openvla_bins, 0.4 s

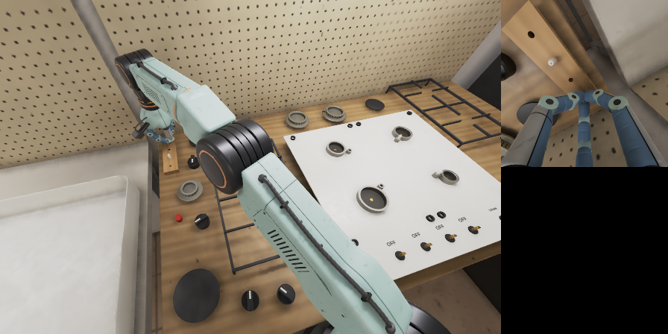R -283 -94 695, -7 54 84, -67 -65 36, 2, tips 0 -8 146, 7 3 146, -10 5 146. Base. Head -17 53. Camera 1350, 0 -61 -79

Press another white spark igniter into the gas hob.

131 119 111 128 130 130 0 128 128 128 128 129 128 128 128 128 128 128 128 128 128
